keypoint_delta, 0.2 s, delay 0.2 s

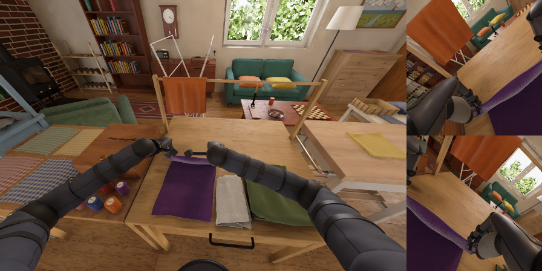R 38 523 431, 1 99 17, 5 -17 99, 0, tips 15 36 125, 21 50 125, 2 51 125, -12 47 122, -28 49 110. L -170 522 456, 3 99 16, -18 16 -97, 0, tips 16 -36 125, 22 -51 126, 4 -51 126, -13 -47 122, -27 -48 109. Base. Head 0 41. Camera 1438, 0 66 75, 100 0 0

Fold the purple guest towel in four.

R491506427501498513501496513t505539480i497479490m503489494r500500500l500501500 L489506426505498514504496514t504460479i496522489m501511494r500500500l500500500 B500500500
